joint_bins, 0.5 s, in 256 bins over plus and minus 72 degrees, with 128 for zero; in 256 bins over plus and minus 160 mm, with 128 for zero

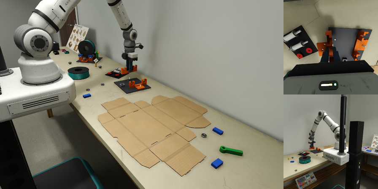R joints -9 42 105 1 33 6, 583 83 902, 0 1 -100, 3 -100 -1, 13. Torso joints 571. Base. Camera -55 -822 1294, 57 68 -46, 78 -62 5

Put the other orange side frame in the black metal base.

133 130 130 127 124 135 0 128 128 128 128
